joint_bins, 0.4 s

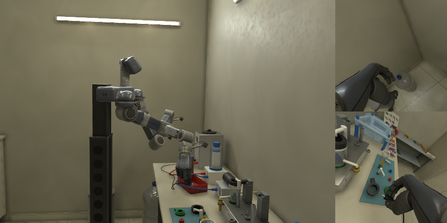R joints -36 66 94 98 -87 -58 46, 430 -422 133, 10 -2 -100, -17 -99 0, 10, tips 14 33 124, 24 57 125, 7 58 125, -10 42 56, -22 42 51. L joints -21 36 69 116 -55 -89 20, 321 477 175, 0 -1 -100, 4 -100 1, 24, tips 15 -27 125, 24 -66 125, 6 -66 125, -10 -40 66, -21 -39 59. Torso joints 594. Base. Camera 352 -1737 622, -3 99 -10, 100 3 2

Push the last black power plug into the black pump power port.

98 115 141 122 157 148 114 0 128 128 128 128 128 128 128 128 128 128 128 128 128 128 128 128 128 128 128 128 128 128 63 128 128 128 128 128 128 128 128 128 128 128 128 128 128 128 128 128 128 128
